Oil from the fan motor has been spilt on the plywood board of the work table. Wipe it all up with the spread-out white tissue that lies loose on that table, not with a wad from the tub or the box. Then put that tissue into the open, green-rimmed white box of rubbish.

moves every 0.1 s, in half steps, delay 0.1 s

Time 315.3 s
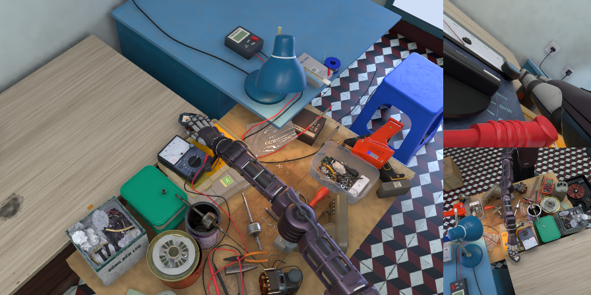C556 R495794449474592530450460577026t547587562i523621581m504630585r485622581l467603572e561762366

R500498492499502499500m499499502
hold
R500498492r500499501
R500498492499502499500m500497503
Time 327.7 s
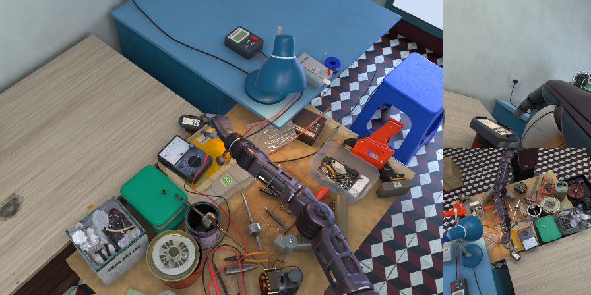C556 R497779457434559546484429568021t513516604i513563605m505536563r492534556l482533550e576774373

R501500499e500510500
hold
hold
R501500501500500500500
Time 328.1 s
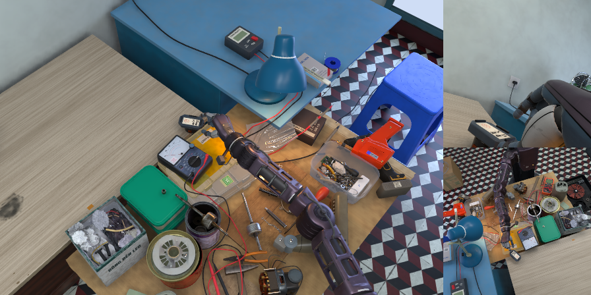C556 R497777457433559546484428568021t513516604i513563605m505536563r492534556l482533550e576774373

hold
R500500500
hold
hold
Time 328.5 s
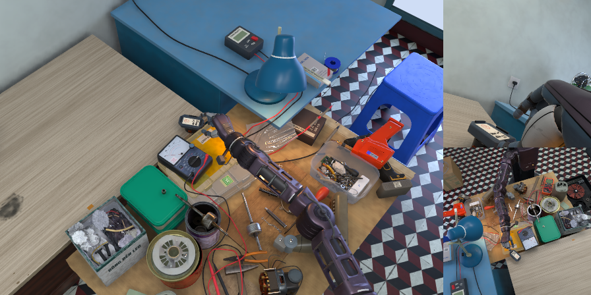C556 R497777456433558546484428568021t513516604i513563605m505536563r492534556l482533550e576774373

R499494501
R496488501
R494480500
R496482496
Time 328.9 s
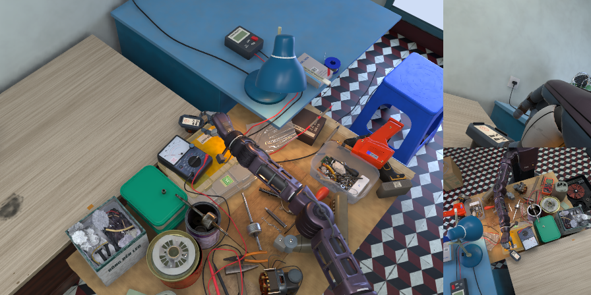C556 R497776457433559546484429568021t513516604i513563605m505536563r492534556l482533550e576773373

hold
R501498499
hold
hold
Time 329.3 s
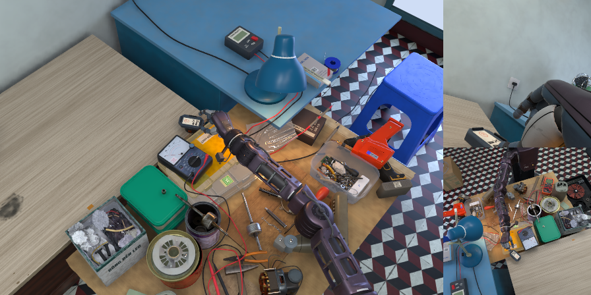C556 R496774457434559546484428568021t513516604i513563605m505536563r492534556l482533550e575772373

R499502496500502500500
R499504496500504500500
R500508497500504500500
R501508496500504500500
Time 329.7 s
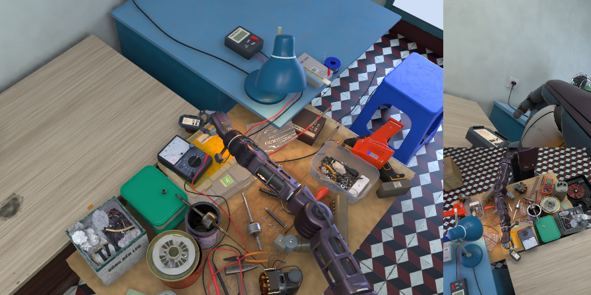C556 R496775457434559547485429568021t513516604i513563605m505536563r492534556l482533550e575772373

R501508496500504500500
R500508497500504500500
R500510497500506500500
R499518499499506499500
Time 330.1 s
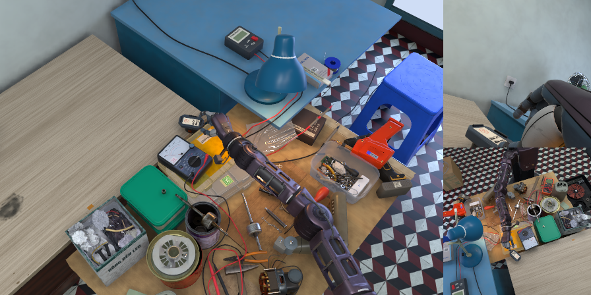C556 R496775457435558549487428568021t513516604i513563605m505536563r492534556l482533550e575774373

R500502503500500500500
hold
hold
hold
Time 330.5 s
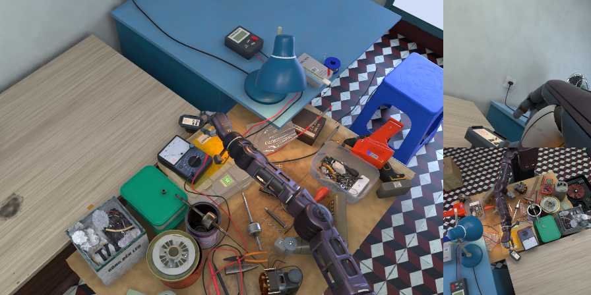C556 R496775457435558549488428568021t513516604i513563605m505536563r492534556l482533550e575775373

hold
R497500503
R496494504
R494486503
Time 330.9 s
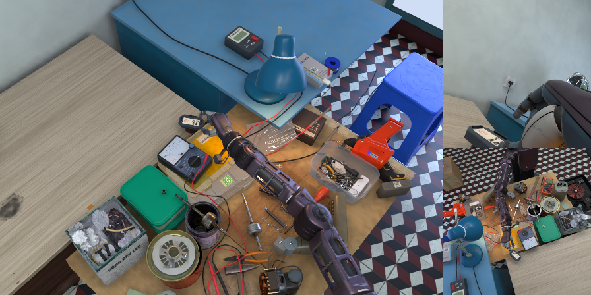C556 R496775457435558549487428569021t513516604i513563605m505536563r492534556l482533550e575774373

R496478499
hold
hold
hold
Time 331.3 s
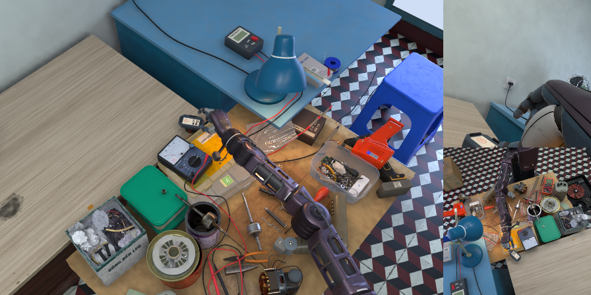C556 R495772458435558549487428569021t513516604i513563605m505536563r492534556l482533550e573772372

hold
R500496497
R500486497e497490500
R500470497e501472499
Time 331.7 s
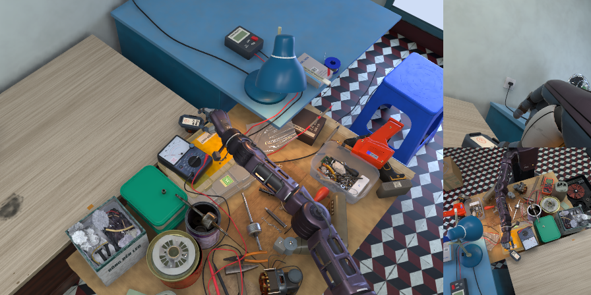C556 R495772458435558549487428569021t513516604i513563605m505536563r492534556l482533550e573772372

R501458496e500460500
R503454497e500454500
R500462497e499464499
R500476497e499476501
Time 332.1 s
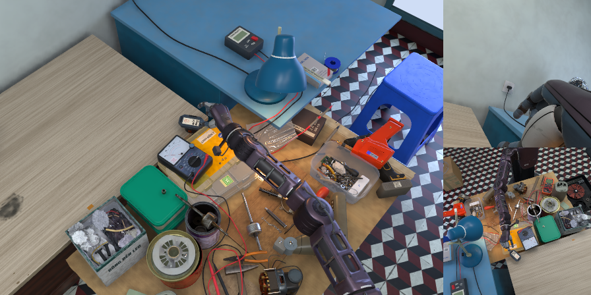C556 R496764458435558549487428569021t513516604i513563605m505536563r492534556l482533550e573765372

hold
hold
hold
hold
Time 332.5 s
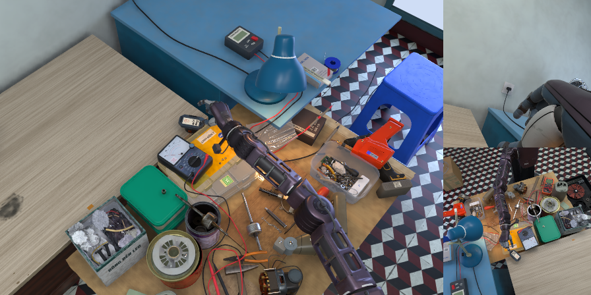C556 R496763458435558549487428569021t513516604i513563605m505536563r492534556l482533550e573762372

hold
R500498497e501490501
hold
hold
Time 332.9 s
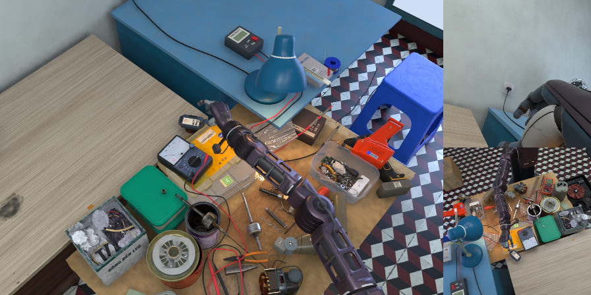C556 R495762458436558549487428569021t513516604i513563605m505536563r492534556l482533550e573761372

hold
hold
hold
Re500448497
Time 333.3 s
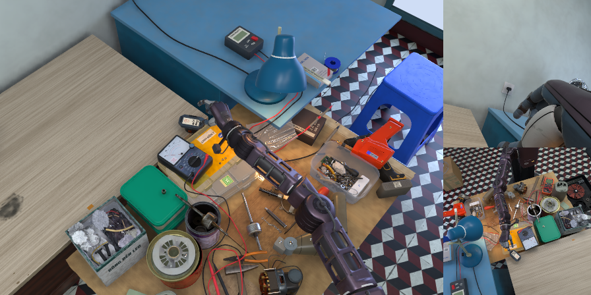C556 R495763458435558549487428569021t513516604i513563605m505536563r492534556l482533550e573760372

R500498497e499442496
Re497444494
hold
Re494476494
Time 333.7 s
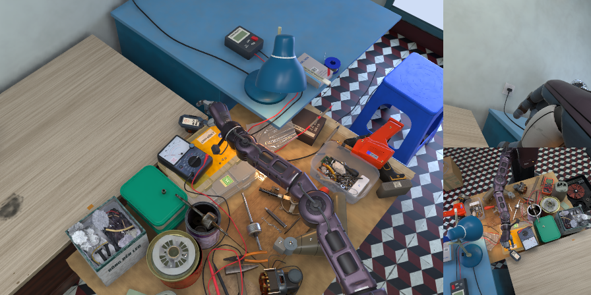C556 R495762458435558550487428568021t513516604i513563605m505536563r492534556l482533550e572753372

hold
Re491484494
hold
hold
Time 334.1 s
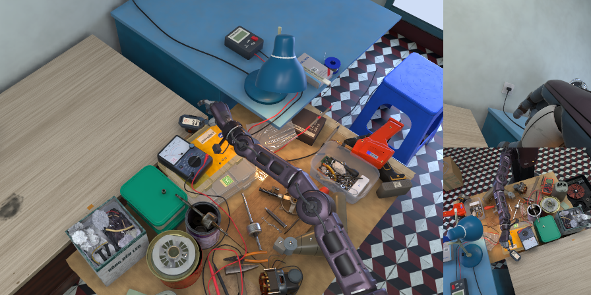C556 R495762458435558549487428568021t513516604i513563605m505536563r492534556l482533550e572750371

hold
hold
hold
R501510496
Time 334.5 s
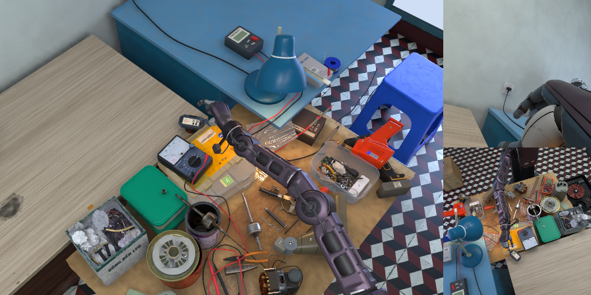C556 R495762458435558549487428568021t513516604i513563605m505536563r492534556l482533550e571749371

R501520496499502499500
R501526496499504499500
R500524494
R501526496500504500500
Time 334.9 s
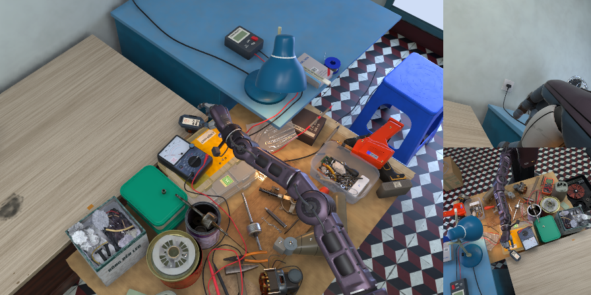C556 R495767457436559550488429569021t513516604i513563605m505536563r492534556l482533550e572750371

R501526496499504499500
R500528494e501520504
R500524494501502499500e504522504
R501514496501502499500e501514504
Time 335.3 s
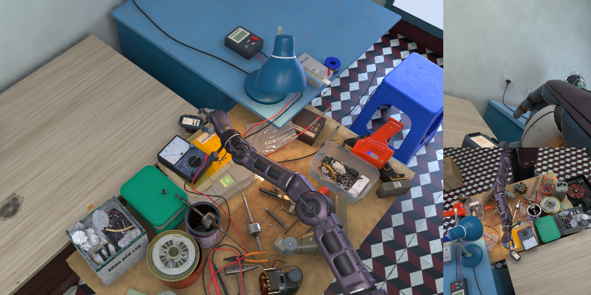C556 R496772457438560551489429570021t513516604i513563605m505536563r492534556l482533550e572753371

R500504497500502500500e499504499
R500498497e497502500
Re501502499
hold
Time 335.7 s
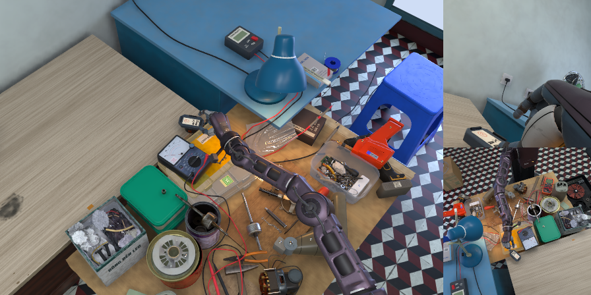C556 R496774457439560551490429570021t513516604i513563605m505536563r492534556l482533550e572754372

hold
hold
R500504497
R500512497
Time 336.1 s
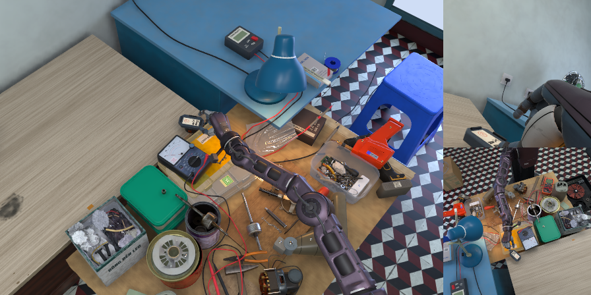C556 R496774457439560551490429570021t513516604i513563605m505536563r492534556l482533550e572755372

R500518497
R501518499
R501516499e501526504
R500516497
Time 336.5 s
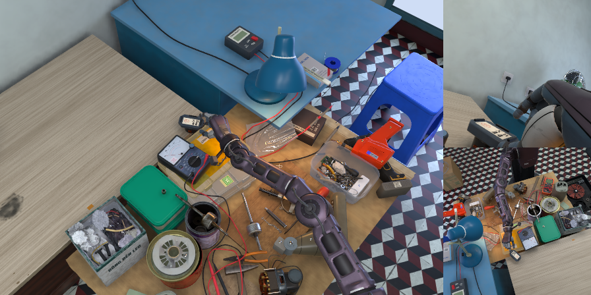C556 R496778457439560551490429570021t513516604i513563605m505536563r492534556l482533550e572757372

R501516499
R500512500
R499508499
R499506499
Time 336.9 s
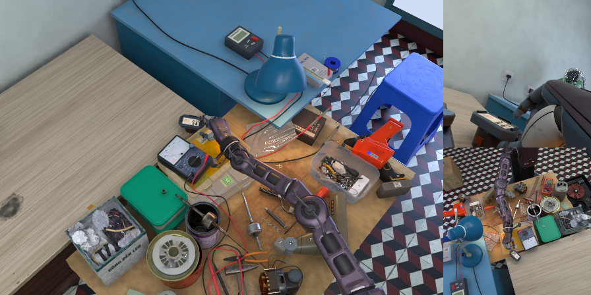C556 R496781457439560551490429570021t513516604i513563605m505536563r492534556l482533550e572761372

R499504501
R499504501
hold
hold
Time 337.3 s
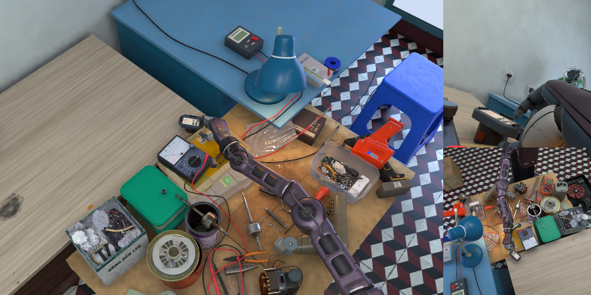C556 R495782458439560551490429570021t513516604i513563605m505536563r492534556l482533550e570763371

Rt499500500
hold
hold
R503498500497506509500
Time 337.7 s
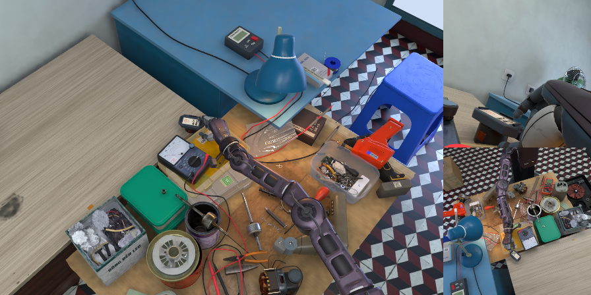C556 R495782458439560551490429570021t513516604i513563605m505536563r492534556l482533550e570763371

R504500501492510517500
R504502501492512520500
R504500501493512516500
R501500501
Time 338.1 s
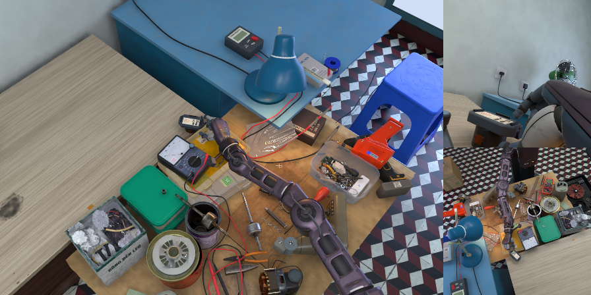C556 R496783459436556553502432573021t512516604i513563605m505536563r492534556l482533550e570764371

R497498503500506503500t500499500
R496498501
R496498501500504500500
R497498503500504500500
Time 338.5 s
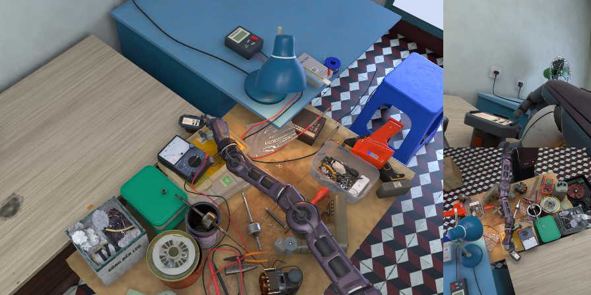C556 R496783460437555555506433574021t513516604i513563605m505536563r492534556l482533550e567766369

R497498503500504500500
R499498501500504500500
hold
hold
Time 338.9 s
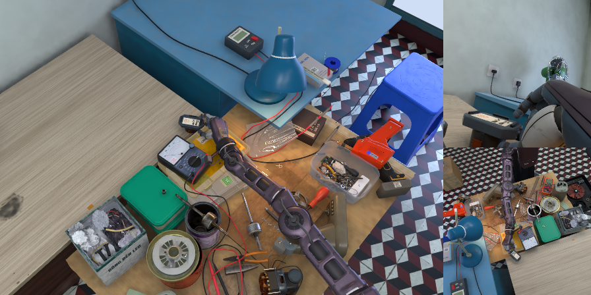C556 R495783460438555556508433574021t513516604i513563605m505536563r492534556l482533550e562767366

hold
R500498497t500503500i500497500
R499498496t500506499i500494499m500500498r500500498l501500498
Rt500507499i500493499m500500497
